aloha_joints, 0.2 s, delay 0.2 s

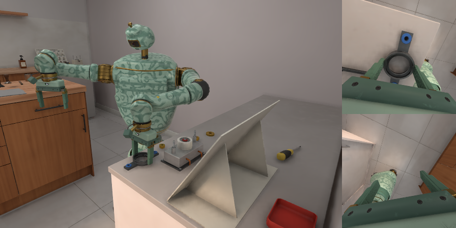R joints 122 76 -92 116 147 -128 87, 431 -372 153, 0 0 -100, 0 -100 0, 110. L joints 103 17 -96 70 123 -101 48, 608 96 18, 0 -1 -100, -57 -82 1, 76. Torso joints 224. Base. Camera 1318 274 447, -94 -9 -32, -10 99 2
[1.790, 0.302, -1.673, 1.214, 2.144, -1.758, 0.844, 0.69, 2.129, 1.321, -1.608, 2.029, 2.569, -2.237, 1.525, 1.00, 0.224, 0.000, 0.000, 0.000]

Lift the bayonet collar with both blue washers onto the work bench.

[1.789, 0.300, -1.673, 1.209, 2.144, -1.758, 0.841, 0.84, 2.129, 1.321, -1.607, 2.029, 2.570, -2.238, 1.526, 1.00, 0.224, 0.000, 0.000, 0.000]
